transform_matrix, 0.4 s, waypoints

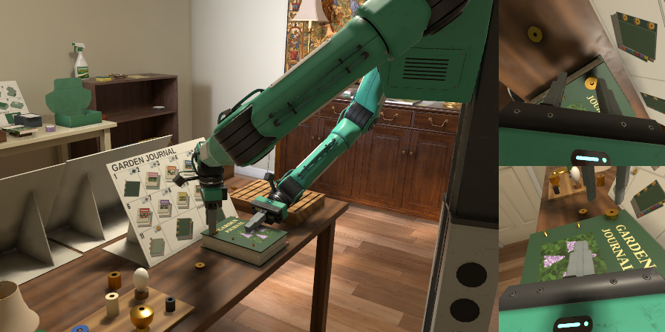R 456 -36 60, 39 87 -31, 91 -41 -1, 0. L 549 39 86, -1 0 -100, 49 -87 0, 46. Base. Camera 131 1123 612, 26 -92 -29, -96 -28 3
right matrix: 0.133 0.912 0.387 0.456 0.282 -0.410 0.868 -0.036 0.950 -0.006 -0.312 0.060; gripper: 0.000
left matrix: 0.873 0.487 -0.008 0.549 0.487 -0.873 -0.002 0.039 -0.008 -0.002 -1.000 0.086; gripper: 0.046
base: 0.000 0.000 0.000

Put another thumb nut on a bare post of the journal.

right matrix: 0.157 0.910 0.383 0.454 0.325 -0.414 0.851 -0.040 0.933 -0.009 -0.361 0.043
left matrix: 0.226 0.974 -0.009 0.548 0.974 -0.226 -0.007 0.060 -0.008 -0.007 -1.000 0.084
base: 0.000 0.000 0.001
